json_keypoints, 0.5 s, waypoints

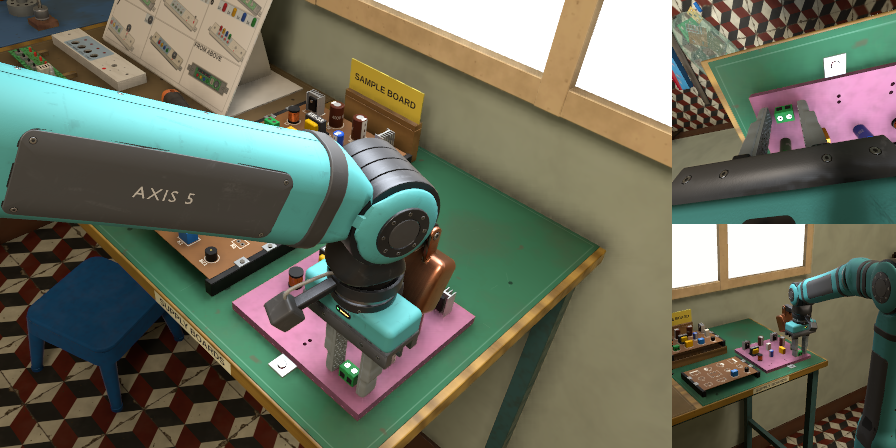R 549 -136 14, 0 0 -100, -3 100 0, 34. Camera 219 -410 561, 56 53 -63, 73 -68 7
{"arm": {"points": [549.9, -136.9, 134.4, 550.2, -163.2, 14.3, 548.5, -109.6, 14.5]}}

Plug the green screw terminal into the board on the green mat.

{"arm": {"points": [549.8, -136.4, 135.1, 549.6, -146.0, 15.1, 549.0, -126.0, 15.2]}}
